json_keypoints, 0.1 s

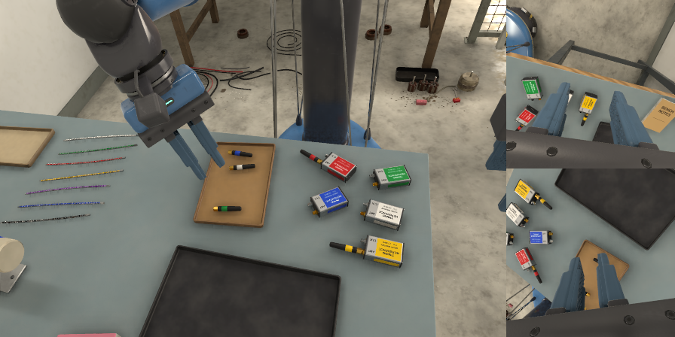R 577 -158 176, 13 32 -94, 63 -76 -17, 20. L 589 208 177, 2 -2 -100, 100 -1 2, 50. Camera 875 -1 542, -61 -19 -77, -15 98 -12
{"right": {"points": [561.2, -197.1, 288.7, 565.0, -143.2, 179.7, 589.8, -173.3, 172.9]}, "left": {"points": [586.3, 210.3, 296.8, 624.1, 208.0, 177.6, 553.7, 208.9, 176.1]}}

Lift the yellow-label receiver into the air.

{"right": {"points": [557.9, -186.7, 288.3, 563.0, -121.8, 185.6, 586.7, -152.0, 175.4]}, "left": {"points": [591.7, 197.2, 285.4, 627.0, 208.6, 166.0, 561.6, 182.5, 164.9]}}
